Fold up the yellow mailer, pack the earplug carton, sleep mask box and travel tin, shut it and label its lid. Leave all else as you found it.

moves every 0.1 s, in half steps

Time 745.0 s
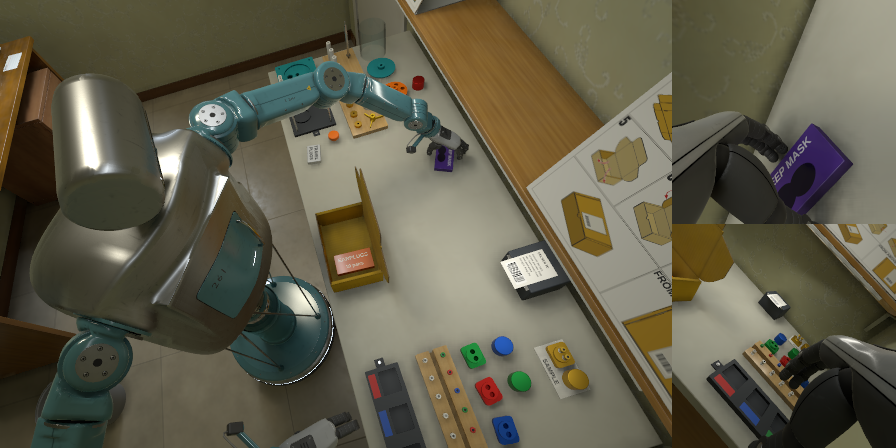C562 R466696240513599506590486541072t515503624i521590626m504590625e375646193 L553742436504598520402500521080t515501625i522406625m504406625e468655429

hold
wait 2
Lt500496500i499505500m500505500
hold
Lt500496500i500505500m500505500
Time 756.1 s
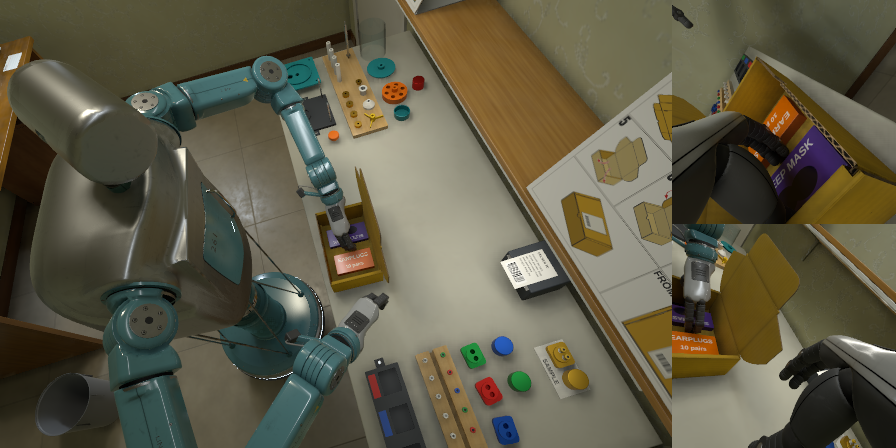C562 R486696293509599511561486578072t515503624i521590626m504590625e426646210 L471741367520598504478500598070t515496624i521411625m504411626e428657442

L496418498
L494398499
L492404506501502502500
L482424539499504506500
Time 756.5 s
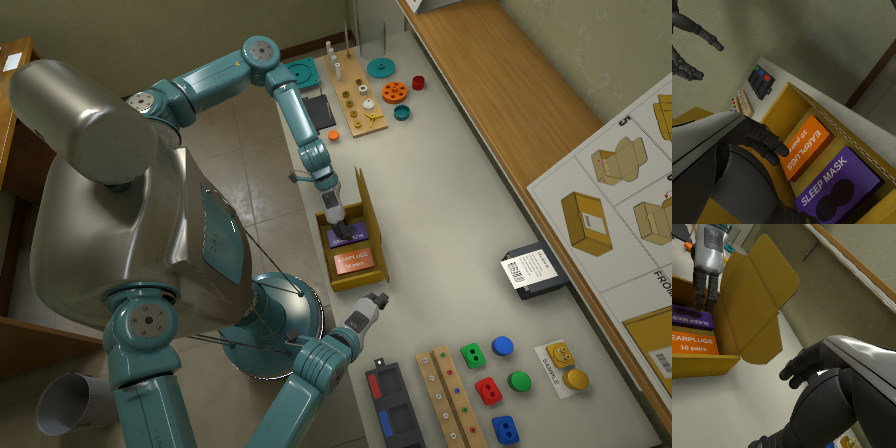C562 R486696293509599511561486578072t515503624i521590626m504590625e426646210 L470721368520598504479500598070t515496624i521411625m504411626e427646447

L472448575499506511500
L463474602498508514500
L458490616497510515500
L456496620498510517500
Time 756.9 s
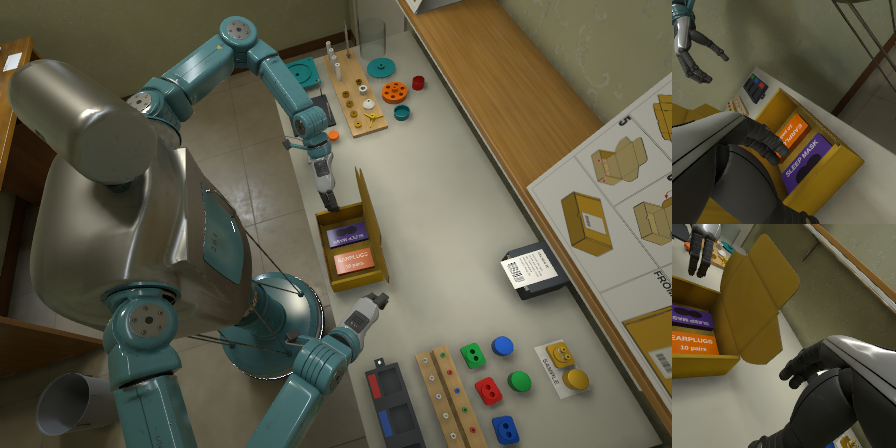C562 R486696293509599511561486578072t515503624i521590626m504590625e426646210 L462716389511599502484500599070t515496624i521411625m504411626e413640459

L457498621498510517500
L459502620497510515500e426502535
L459504617497508512500
L463506615499506508500
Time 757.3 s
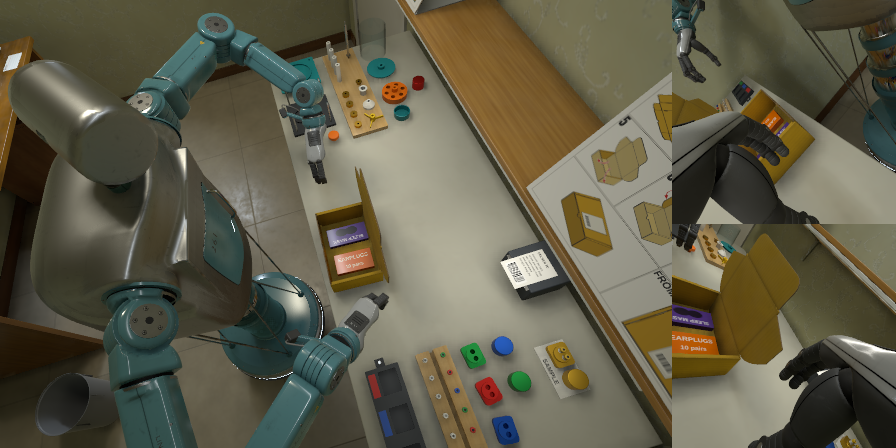C562 R486696293509599511561486578072t515503624i521590626m504590625e426646210 L453715413502600499491501600070t515496624i521411625m504411626e396641468

L464510614502504506500
L466512613
L466512610501500502500
L468512608
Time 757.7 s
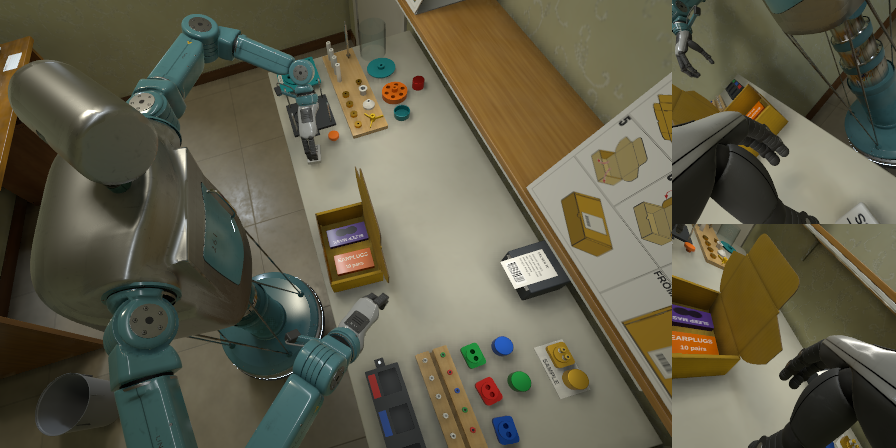C562 R486696293509599511561486578072t515503624i521590626m504590625e426646210 L446718437500600499492501600070t515496624i521411625m504411626e384642471

L470512602e475496504
L481508563
L493502523
hold
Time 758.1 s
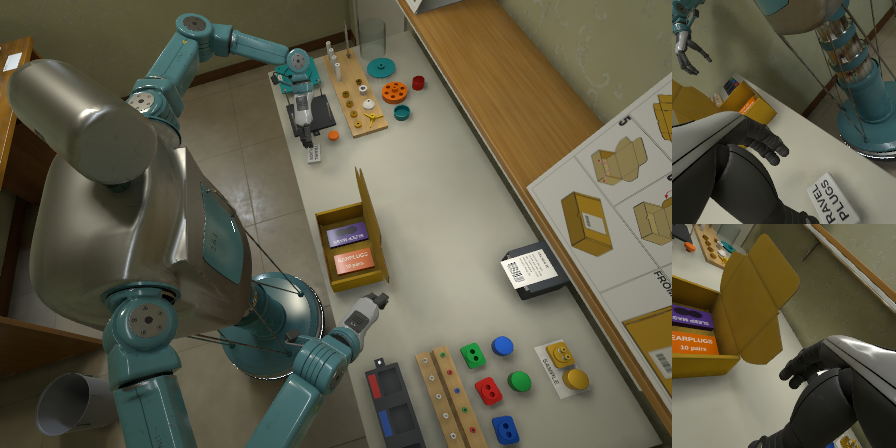C562 R486696293509599511561486578072t515503624i521590626m504590625e426646210 L443719448500600499492501600070t515496624i521411625m504411626e380642471

L502500499
hold
hold
Lt500502500i500497500m500497500
Lt500508500i500492500m500491500
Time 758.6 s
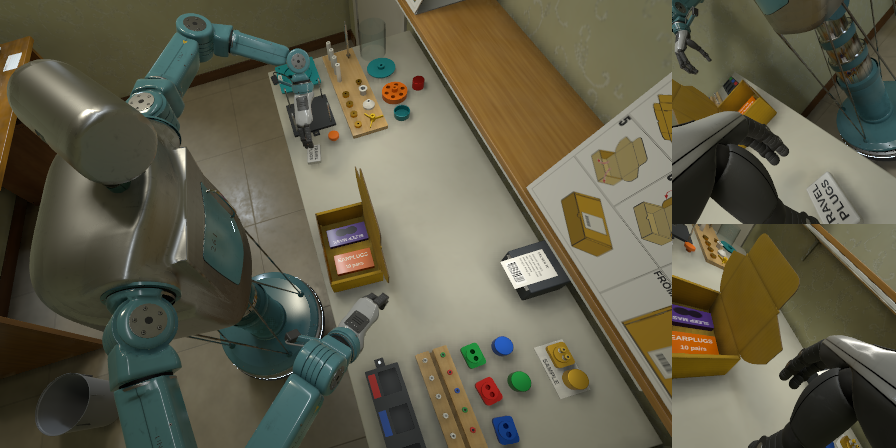C562 R486696293509599511561486578072t515503624i521590626m504590625e426646210 L443719448500600500492500600073t515497624i522409625m504409626e380642471

Lt500513500i499490501m500487500
hold
Li500495499
hold
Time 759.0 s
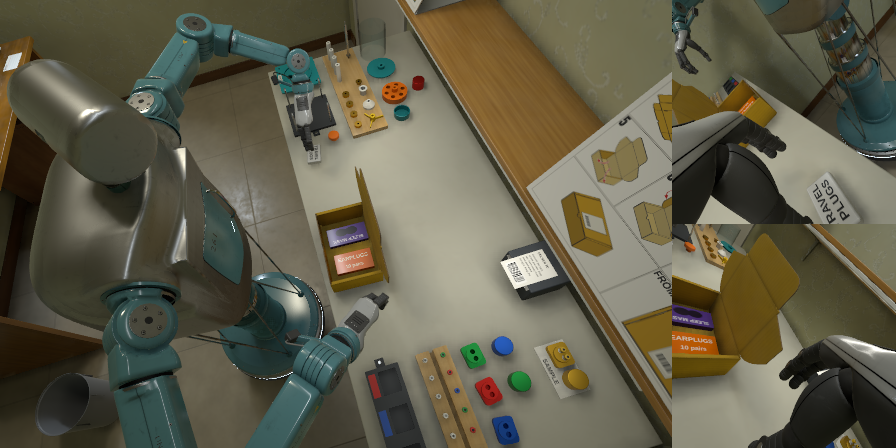C562 R486696293509599511561486578072t515503624i521590626m504590625e426646210 L443719448500600500492500600095t515509624i521401626m504398626e380642471

hold
hold
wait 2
L500508500
L500542503
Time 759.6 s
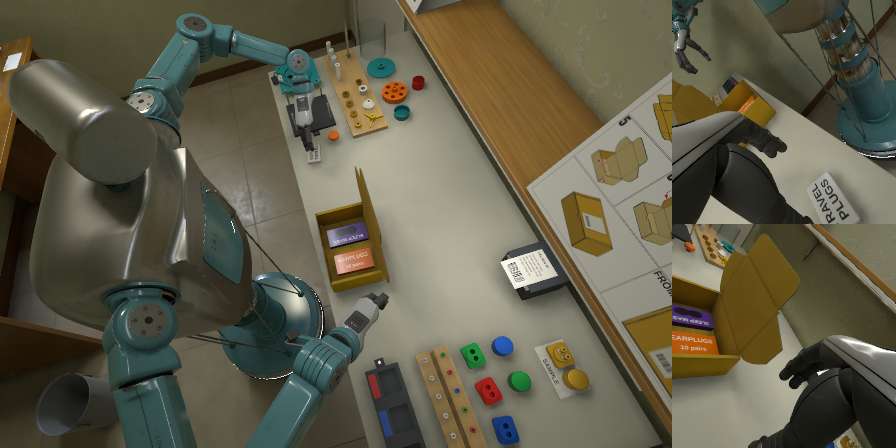C562 R486696293509599511561486578072t515503624i521590626m504590625e426646210 L443720448500600500492500600095t515509624i521402626m504398626e381642471

L500578503
L500594503
L500588500
L500566500
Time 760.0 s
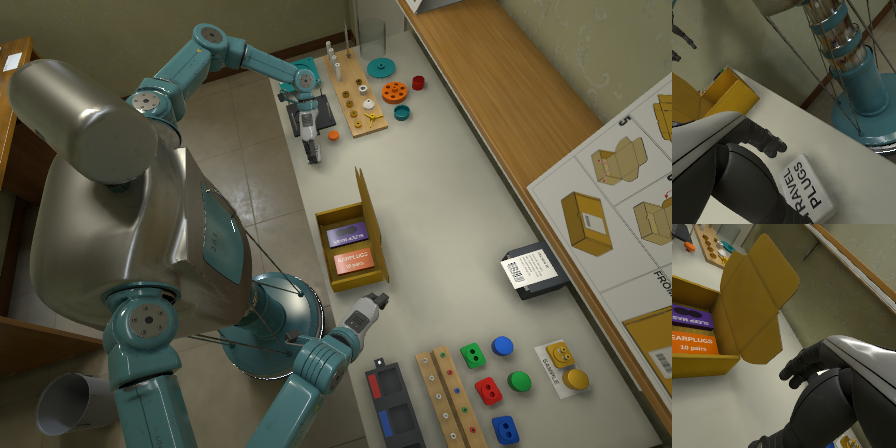C562 R486696293509599511561486578072t515503624i521590626m504590625e426646210 L443739448500600500492500600095t515509624i521402626m504398626e387648469

L500544500
L500522500
hold
hold
hold
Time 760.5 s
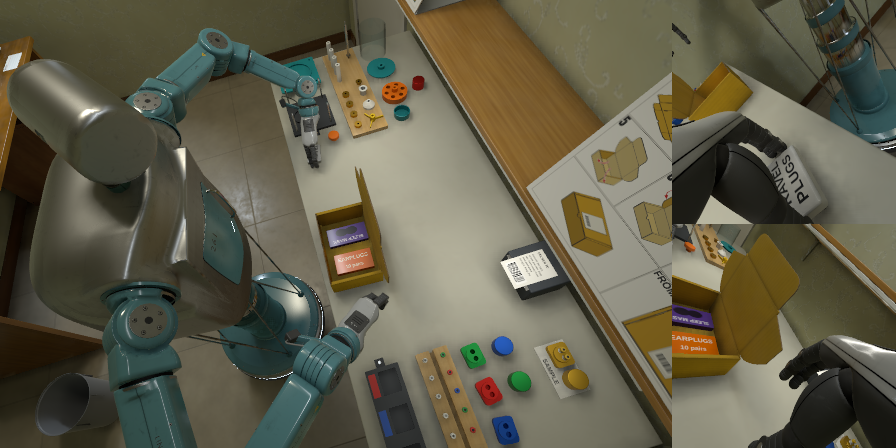C562 R486696293509599511561486578072t515503624i521590626m504590625e426646210 L443743448500600500492500600095t515509624i521402626m504398626e389651468

Lt500494501i500499499m500504500
Li500499499
Lt500495500i500498499m500504500
Lt500497500m500504500
Lt500497500m500504500
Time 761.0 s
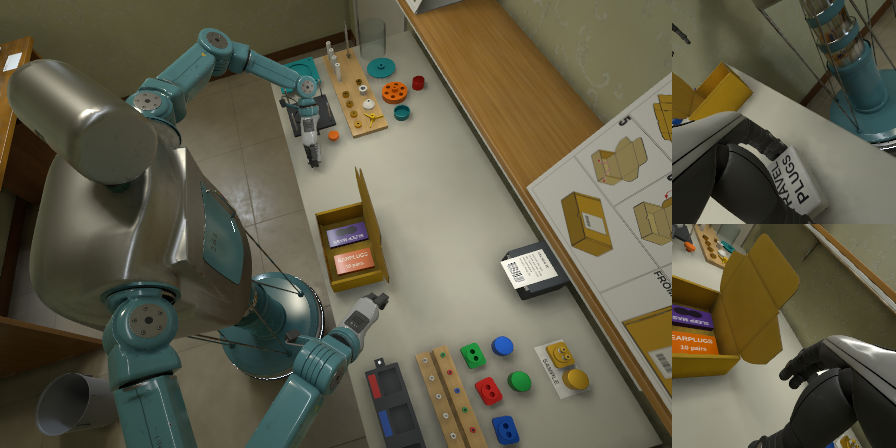C562 R486696293509599511561486578072t515503624i521590626m504590625e426646210 L443743448500600500492500600083t515502625i521405627m504403626e389651468

Lt500496500i500495498m500505500
Li500492498m500505500
Lt500497500m500505500
Lt500497500m500505500
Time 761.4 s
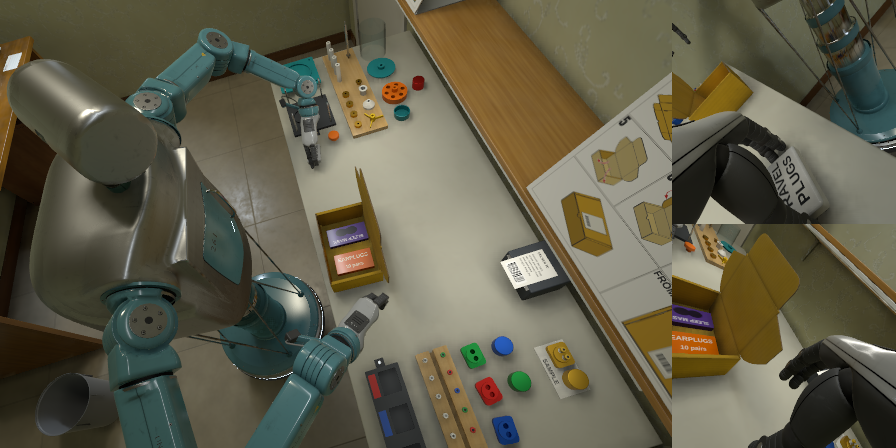C562 R486696293509599511561486578072t515503624i521590626m504590625e426646210 L443743448500600500492500600080t515498625i521398625m505409626e389651468

Lt500497500i500497499m500505500
Lt500501500i500499500m499500500
Lt500492501i500505502m500502500
Lt500482500i500512503m500505499
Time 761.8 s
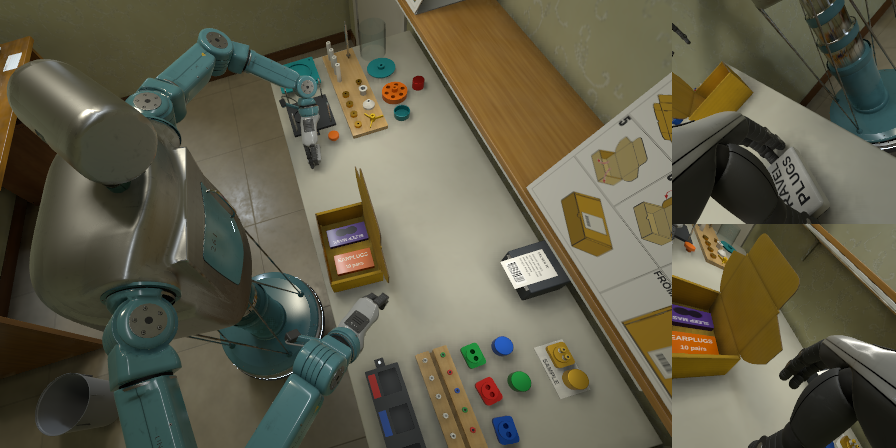C562 R486696293509599511561486578072t515503624i521590626m504590625e426646210 L443743448500600500492500600076t515496625i521400626m504410626e389651468

Lt501475499i500515503m500508499
Lt500480499i500510502m500510499
Lt500480498i500508501m500513499
hold
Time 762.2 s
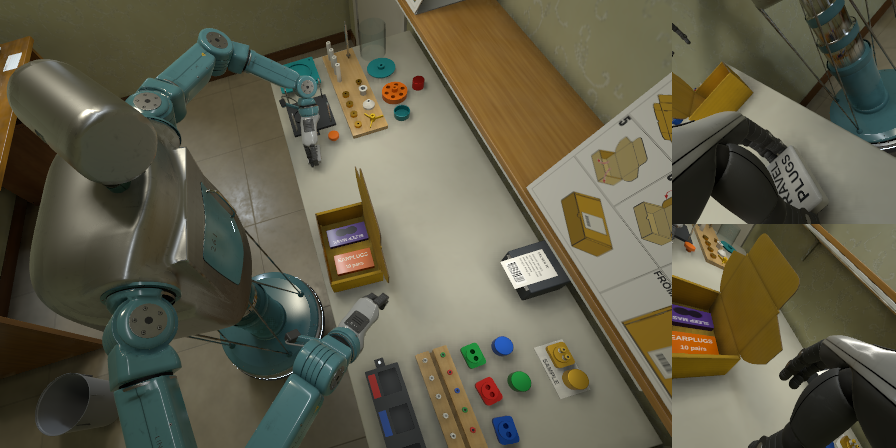C562 R486696293509599511561486578072t515503624i521590626m504590625e426646210 L443743448500600500492500600070t516493625i521407628m504409625e389651468

hold
Li500506501m501512499
Lt499485499i500504500m501509499
Lt500495500i500502500m500503500
Lt500501500i500499500m499500500
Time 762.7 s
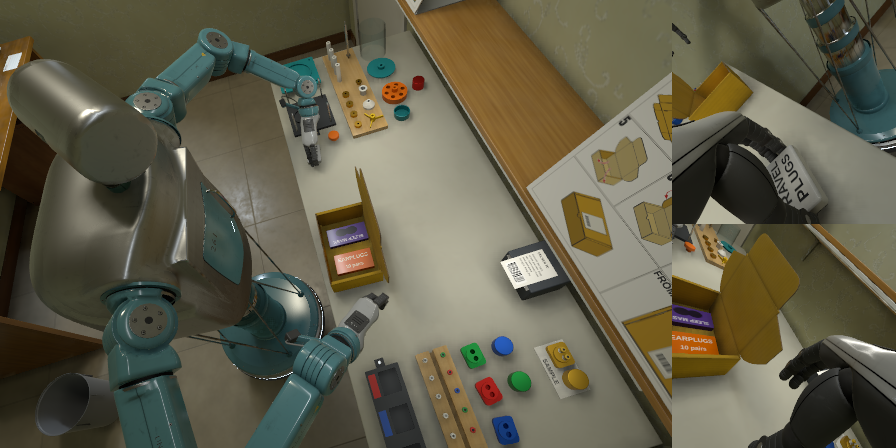C562 R486696293509599511561486578072t515503624i521590626m504590625e426646210 L443743448500600500492500600071t516494625i521407627m504408625e389651468

Lt500501500m499499500
Lt500502500i500498500m500498500
Lt500502500m500498500
Lt500507500i500497499m500493500
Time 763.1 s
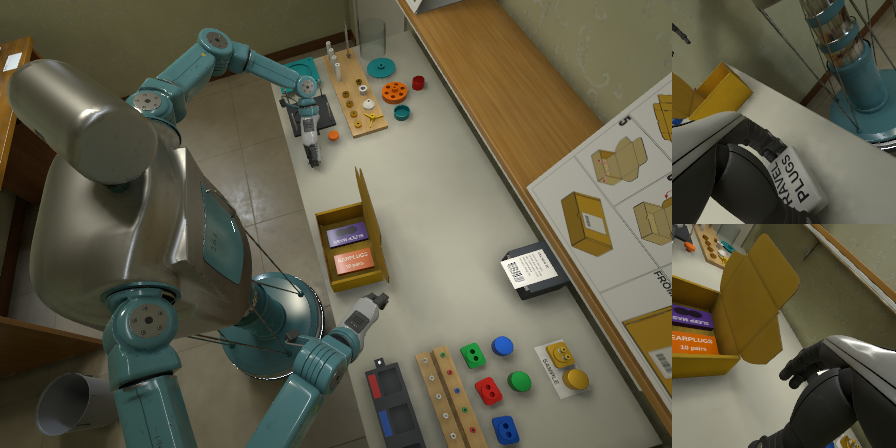C562 R486696293509599511561486578072t515503624i521590626m504590625e426646210 L443743448500600500492500600076t516496625i521405627m504406625e389651468

Lt500512499i500494498m500491500
Li500492498
Li500491498
Li500492498
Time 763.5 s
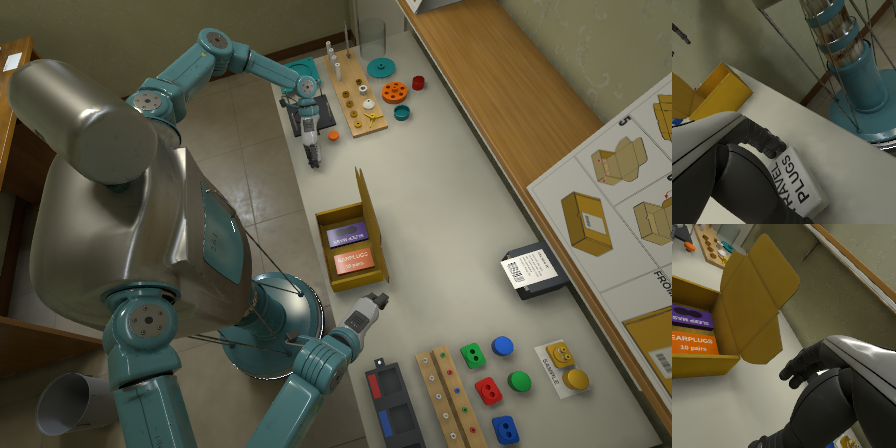C562 R486696293509599511561486578072t515503624i521590626m504590625e426646210 L443743448500600500492500600094t516508624i521399626m504398625e389651468

Lt499501500
hold
hold
Li501500500
Li500501500
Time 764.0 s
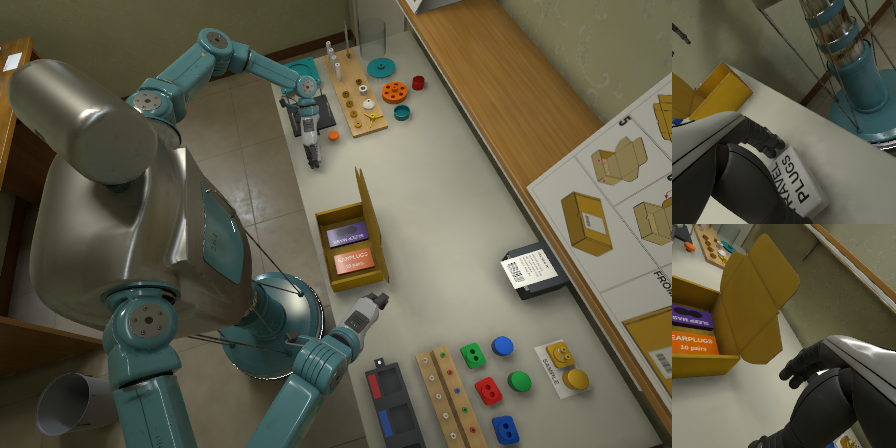C562 R486696293509599511561486578072t515503624i521590626m504590625e426646210 L443743448500600500492500600096t515509624i521397625m504398625e389651468

hold
hold
L500492500
L501452502e486472508
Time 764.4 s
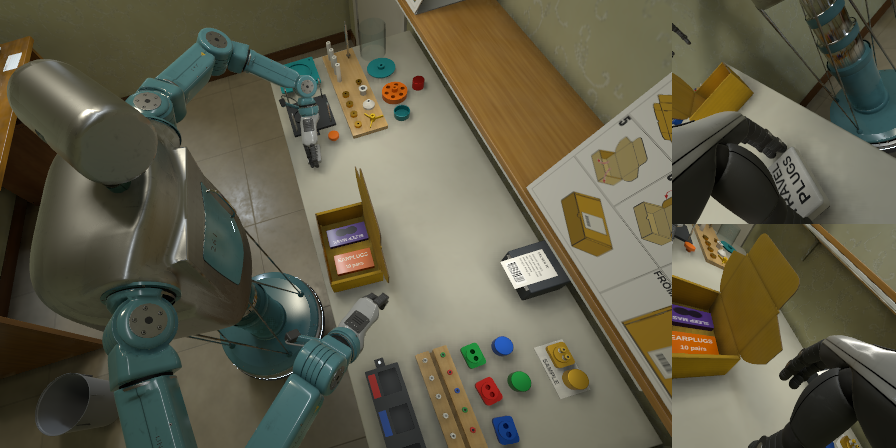C562 R486696293509599511561486578072t515503624i521590626m504590625e426646210 L443741448500600500492500600094t515509624i521402626m504398625e389651469

L501408502e468454514
L499384498e455452514
L499390498e462464509
L500430500
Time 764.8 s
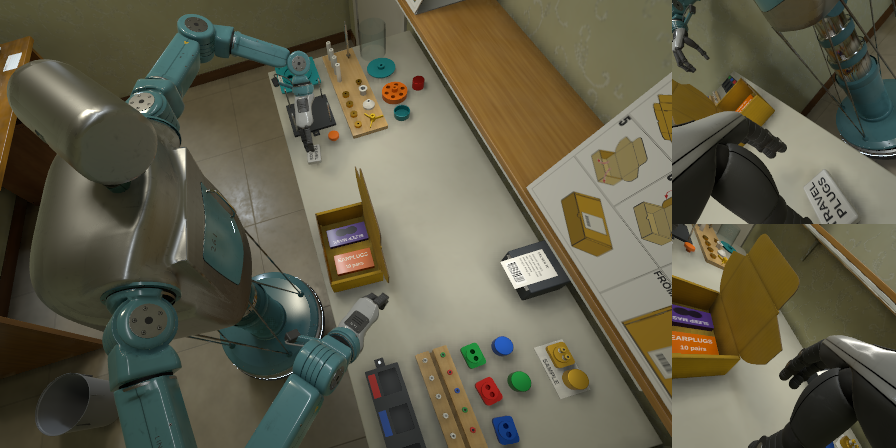C562 R486696293509599511561486578072t515503624i521590626m504590625e426646210 L443719448501600500492500600094t515509624i521402626m504398625e381642471

L500474500
L500498500
hold
hold
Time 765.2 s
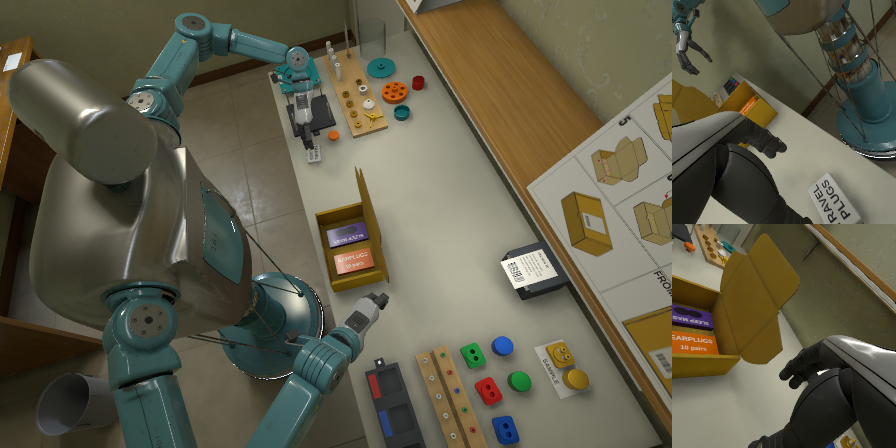C562 R486696293509599511561486578072t515503624i521590626m504590625e426646210 L443718448500600500492500600094t515509624i521402626m504398625e380641471

L504544499
L508586497500498500500
L506602498
L503592498
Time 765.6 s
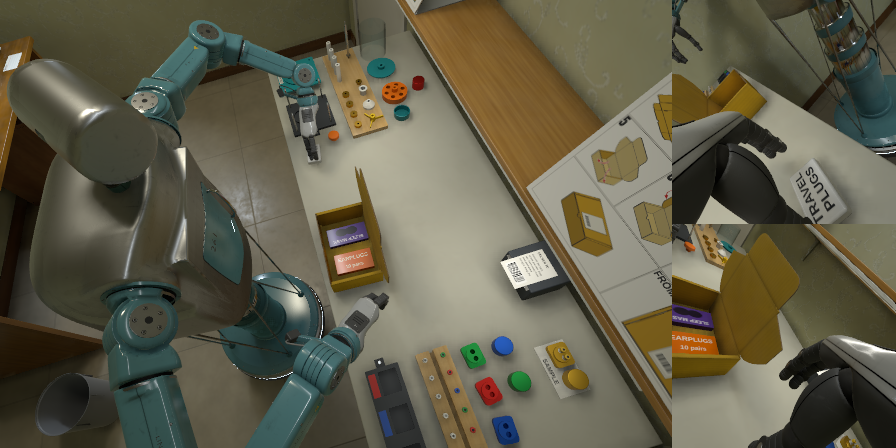C562 R486696293509599511561486578072t515503624i521590626m504590625e426646210 L444734448500600500491500600094t515509624i521402626m504398625e386646470

L502572499
L500548500e522518493
L500524500
hold
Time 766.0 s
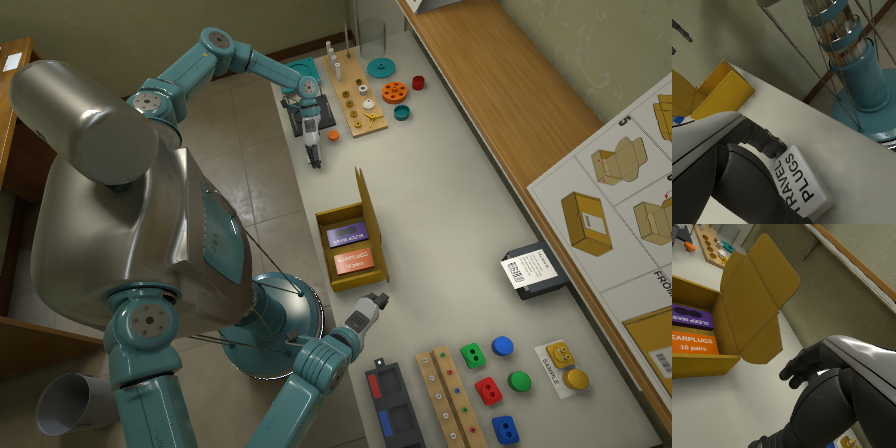C562 R486696293509599511561486578072t515503624i521590626m504590625e426646210 L444743448500600500491500600094t515509624i521402626m504398625e390651468

hold
hold
hold
Lt500493501i500499499m501505500
hold
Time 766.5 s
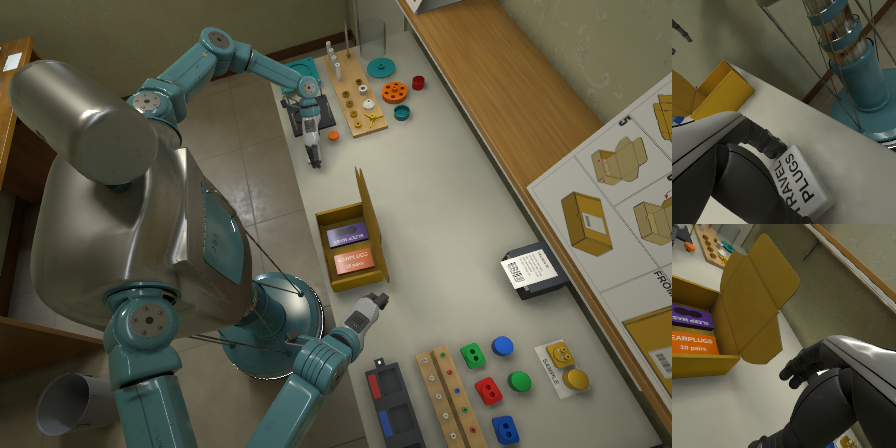C562 R486696293509599511561486578072t515503624i521590626m504590625e426646210 L444743448500600500491500600088t515505625i521403627m504400625e390651468

Lm500505500
Lt500497500m500505500
Lt500497499m500505500
Li501495498m500505500
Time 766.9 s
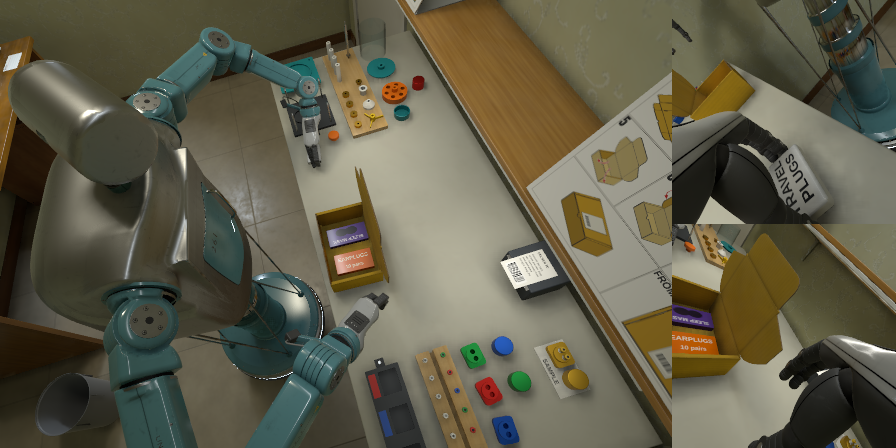C562 R486696293509599511561486578072t515503624i521590626m504590625e426646210 L444743448500600500491500600079t515500624i521405627m504406625e390651468

Lt500497500i501491498m500505500
Lt500494500m500505500
Li500493498m500505500
Lt500499500i500497499m500501500
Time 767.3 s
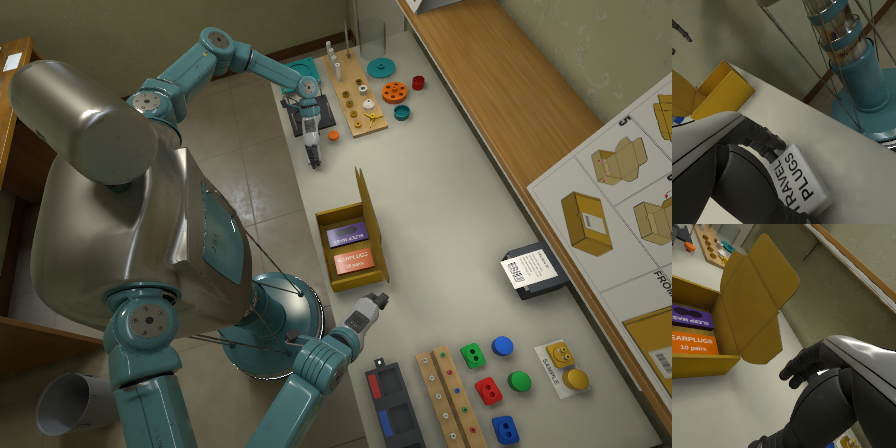C562 R486696293509599511561486578072t515503624i521590626m504590625e426646210 L444743448500600500491500600078t515497624i521398625m504410625e390651468

Lt500491501i500504501m500504500
Lt500482500i500511502m500507499
Lt501475499i499513503m500509499
Lt500478498m500511499
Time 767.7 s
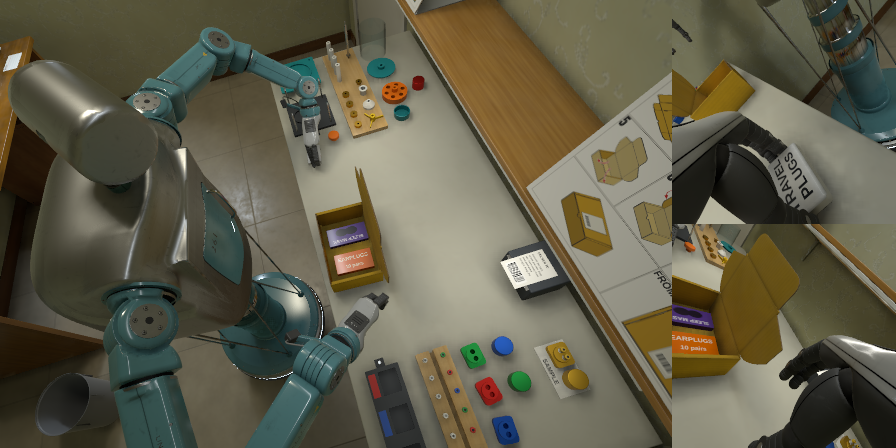C562 R486696293509599511561486578072t515503624i521590626m504590625e426646210 L444743448500600500491500600071t516494625i521407628m504409625e390651468

Lt500477498i500507501m500512499
Lt500478498
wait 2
Lt500489500i500503501m500506500
Lt499500500i499500500m500501500
Lt500501500i500499500m500499500
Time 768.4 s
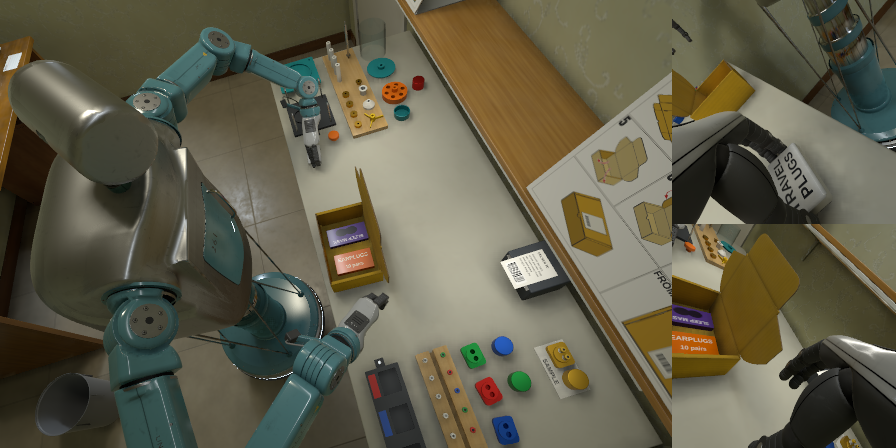C562 R486696293509599511561486578072t515503624i521590626m504590625e426646210 L444743448500600500491500600073t516495625i520406628m503408625e390651468

Lt500501500i500499500m500498500
Lt500501500i500498500m500498500
Lt500502500i500498499m500497500
Lt500512500i500495499m500491500
Lt500512499i501493498m500491500
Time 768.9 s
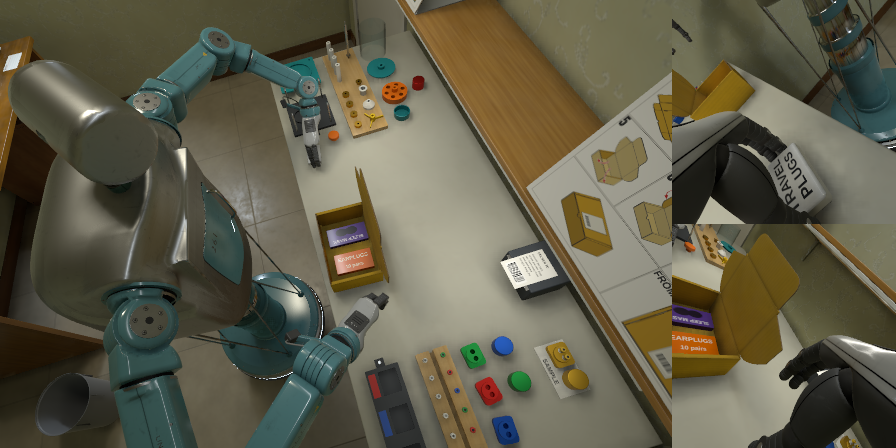C562 R486696293509599511561486578072t515503624i521590626m504590625e426646210 L444743448500600500491500600082t516500625i521403627m503403626e390651468

Li501493498m501494500
Lt500503499i500495498
hold
hold
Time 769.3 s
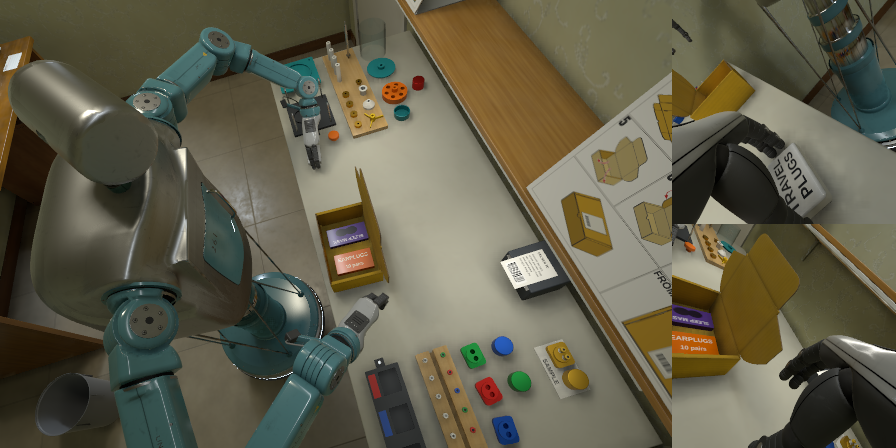C562 R486696293509599511561486578072t515503624i521590626m504590625e426646210 L444743448500600500491500600096t515508624i521396624m504398626e390651468

Li500500501
Li500502501
hold
hold
L500474500
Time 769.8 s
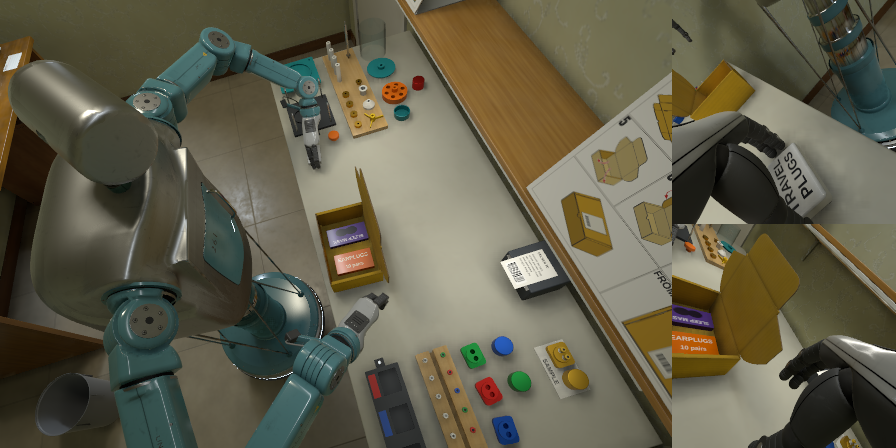C562 R486696293509599511561486578072t515503624i521590626m504590625e426646210 L444743448500600500491500600096t515509624i521397625m504398626e390651468

L500428500
L500392500
L500380500
L500408500
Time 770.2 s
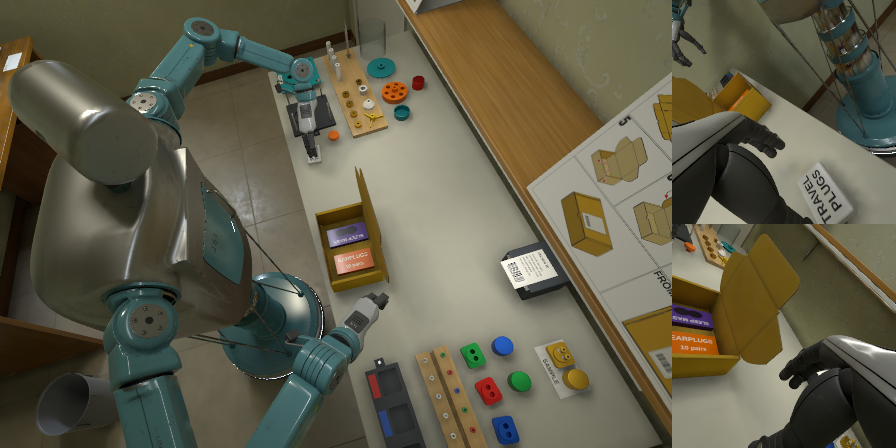C562 R486696293509599511561486578072t515503624i521590626m504590625e426646210 L444723448501600500491500600096t515509624i521397625m504398626e382644471

L500456500
L500490500
hold
hold
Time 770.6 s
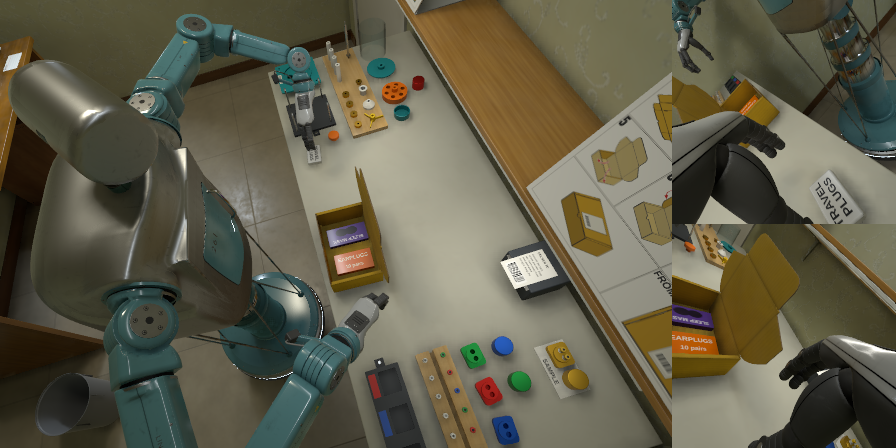C562 R486696293509599511561486578072t515503624i521590626m504590625e426646210 L444718448500600500491500600096t515509624i521397625m504398626e381642471

L500544497500498500500e513506497
L499586496500496500500e531520494
L499602496500496500500
L499592498
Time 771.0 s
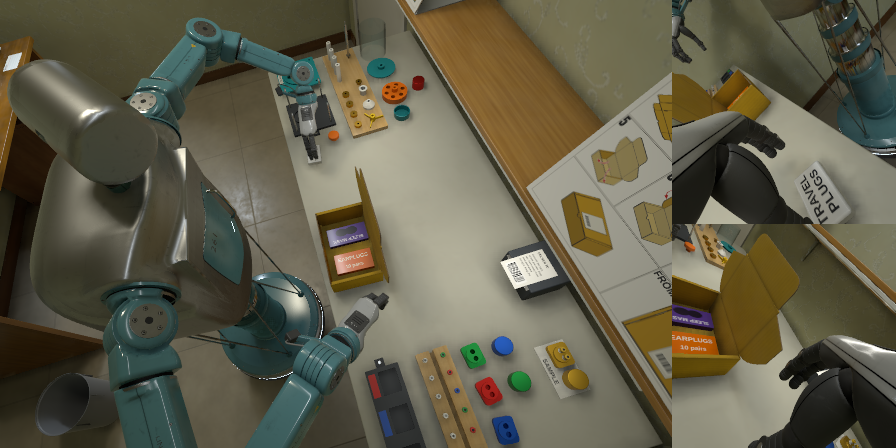C562 R486696293509599511561486578072t515503624i521590626m504590625e426646210 L444732447500600500489500599096t515509624i521397625m504398626e386646470

L499570498
L500548500
L500524500
hold
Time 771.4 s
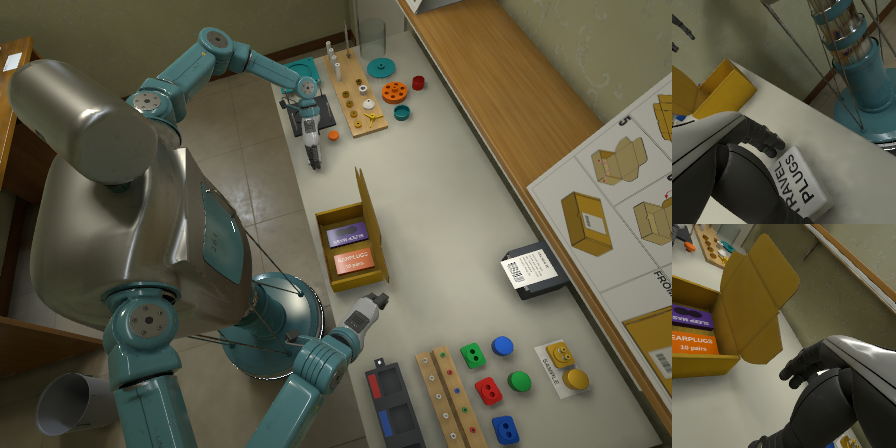C562 R486696293509599511561486578072t515503624i521590626m504590625e426646210 L444743447500600500489500599096t515509624i521397625m504398626e389651468

hold
hold
Lt500493501i500506501m500504500
hold
Li500505500m500504500
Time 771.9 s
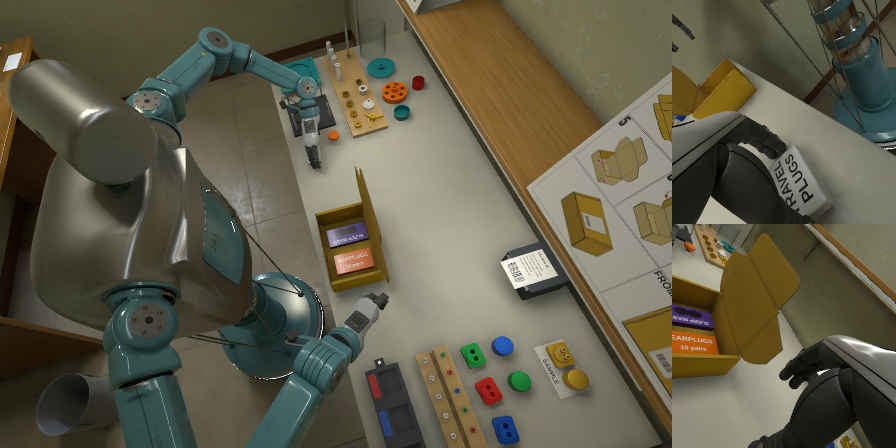C562 R486696293509599511561486578072t515503624i521590626m504590625e426646210 L444743447500600500489500599087t516503625i521402626m504400626e389651468

Lt499496500i500503500m500504500
Li500503500m500504500
Lt500497500i500503500m500505500
Lt500497500m500505500
